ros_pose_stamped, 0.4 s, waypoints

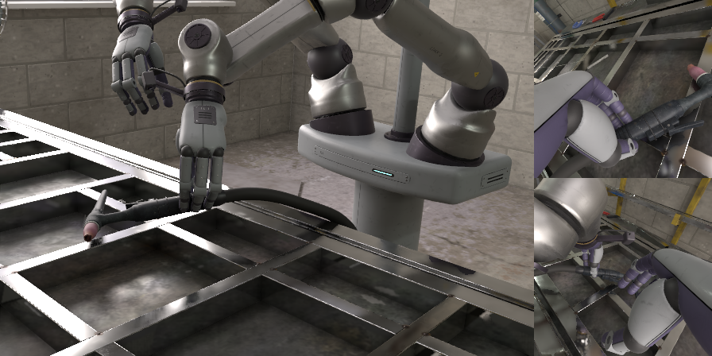R 620 -63 205, -16 39 -91, 81 57 10, 70, tips 16 8 137, 26 94 138, 6 95 138, -16 95 134. L 693 139 95, 6 -5 -100, -51 -86 1, 21, tips 16 -28 137, 24 -65 138, 6 -65 138, -13 -65 133. Camera 1239 919 437, -64 -71 -30, -75 66 5
right_pose: {position: {x: 0.6201, y: -0.0627, z: 0.2047}, orientation: {x: -0.440, y: -0.872, z: -0.139, w: 0.162}}
right_gripper: {position: 0.0699}
right_thumb: {thumb_x: 0.0161, thumb_y: 0.0081, thumb_z: 0.1368}
right_index: {index_x: 0.0264, index_y: 0.0941, index_z: 0.1376}
right_middle: {middle_x: 0.0055, middle_y: 0.0948, middle_z: 0.1378}
right_ring: {ring_x: -0.0158, ring_y: 0.0954, ring_z: 0.1335}
left_pose: {position: {x: 0.6931, y: 0.1385, z: 0.0946}, orientation: {x: 0.964, y: -0.265, z: 0.036, w: 0.016}}
left_gripper: {position: 0.0209}
left_thumb: {thumb_x: 0.0157, thumb_y: -0.0279, thumb_z: 0.1365}
left_index: {index_x: 0.0237, index_y: -0.0652, index_z: 0.1378}
left_middle: {middle_x: 0.0055, middle_y: -0.0653, middle_z: 0.1379}
left_ring: {ring_x: -0.0130, ring_y: -0.0651, ring_z: 0.1332}

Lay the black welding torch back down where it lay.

right_pose: {position: {x: 0.6204, y: -0.0626, z: 0.2047}, orientation: {x: -0.439, y: -0.873, z: -0.138, w: 0.163}}
right_gripper: {position: 0.0702}
right_thumb: {thumb_x: 0.0162, thumb_y: 0.0084, thumb_z: 0.1367}
right_index: {index_x: 0.0260, index_y: 0.0942, index_z: 0.1376}
right_middle: {middle_x: 0.0055, middle_y: 0.0945, middle_z: 0.1376}
right_ring: {ring_x: -0.0161, ring_y: 0.0947, ring_z: 0.1338}
left_pose: {position: {x: 0.6973, y: 0.1427, z: 0.0675}, orientation: {x: 0.969, y: -0.246, z: 0.036, w: 0.017}}
left_gripper: {position: 0.0064}
left_thumb: {thumb_x: 0.0172, thumb_y: -0.0617, thumb_z: 0.1246}
left_index: {index_x: 0.0227, index_y: -0.0474, index_z: 0.1306}
left_middle: {middle_x: 0.0055, middle_y: -0.0536, middle_z: 0.1322}
left_ring: {ring_x: -0.0130, ring_y: -0.0619, ring_z: 0.1318}
